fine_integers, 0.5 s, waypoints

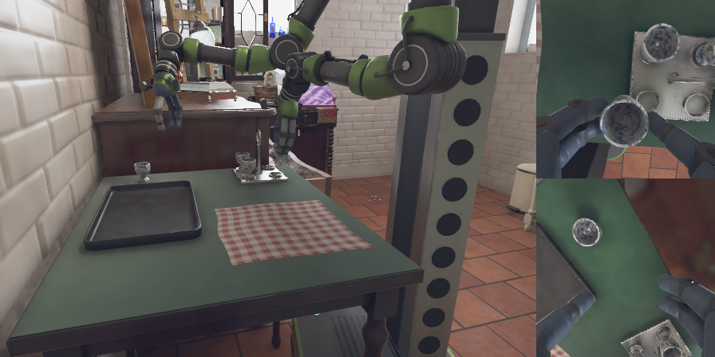R 626 -159 167, -1 0 -100, -23 -97 0, 65, tips 0 -42 145, 12 40 146, -12 41 146. L 292 -90 114, 17 4 -98, 22 -98 0, 36, tips 0 26 145, 12 -26 146, -12 -27 147. Base. Camera 365 911 320, -4 -96 -29, -100 4 0
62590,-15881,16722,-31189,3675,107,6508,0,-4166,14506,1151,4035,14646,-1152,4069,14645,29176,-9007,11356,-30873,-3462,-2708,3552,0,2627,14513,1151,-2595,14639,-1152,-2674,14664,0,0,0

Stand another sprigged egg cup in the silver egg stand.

72463,-14550,18450,-31195,3314,-39,6564,0,-4135,14502,1152,4035,14643,-1152,4054,14647,31736,-20977,10277,-30847,-3525,-2638,2064,0,1471,14147,1152,-1647,14389,-1151,-1525,14415,-13,-20,1
